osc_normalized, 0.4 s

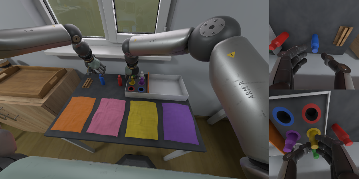R 667 72 105, 34 4 -94, 1 100 4, 16, tips 0 -17 145, 23 11 146, 0 17 148, -23 11 146. L 666 322 137, 34 0 -94, 1 100 0, 39, tips 0 29 145, 23 -28 147, 0 -27 147, -23 -28 147. Base. Head 5 48. Camera 134 9 571, 66 6 -75, 9 -100 0

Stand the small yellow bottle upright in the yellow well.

[0.000, 0.000, 0.000, 0.000, 0.000, 0.000, 0.70, 0.000, -0.047, 0.019, 0.000, 0.013, 0.000, 0.000, 0.078, 0.021, 0.000, 0.013, 0.000, 0.000, 0.000, 0.000, 0.000, 0.000, 0.000, 0.38, 0.000, 0.000, 0.000, 0.000, 0.000, 0.000, 0.000, 0.000, 0.000, 0.000, 0.000, 0.000, 0.000, 0.000, 0.000, 0.000, 0.000]
